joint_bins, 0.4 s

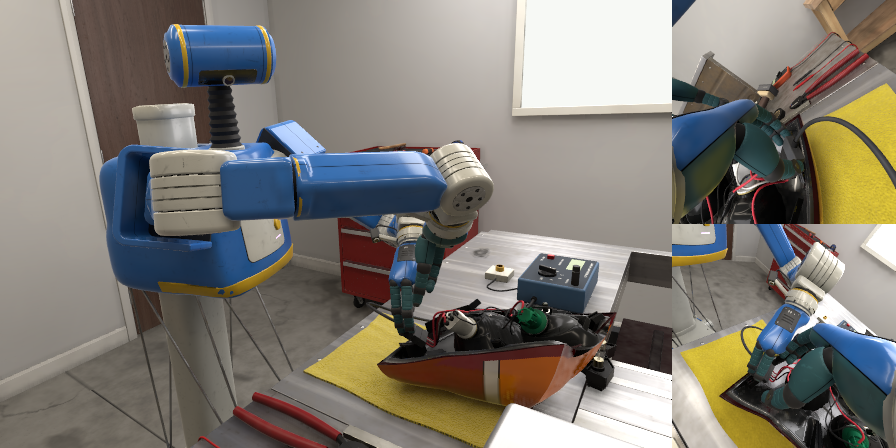R joints 89 67 -82 88 -45 79 125, 526 -177 183, -22 -11 -97, -8 99 -10, 58, tips 15 10 124, 21 83 125, 4 84 125. L joints 54 20 -44 102 64 -69 -15, 492 -139 100, 11 -16 -98, -8 98 -17, 39, tips 16 -19 124, 21 -74 126, 4 -71 124. Torso joints 531. Base. Camera 672 -841 489, -38 88 -27, 92 38 -6

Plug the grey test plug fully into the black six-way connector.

131 145 133 123 134 149 118 156 128 128 128 128 128 128 128 128 128 107 132 132 137 121 150 124 63 128 128 128 128 128 128 128 128 128 128 128 128 128
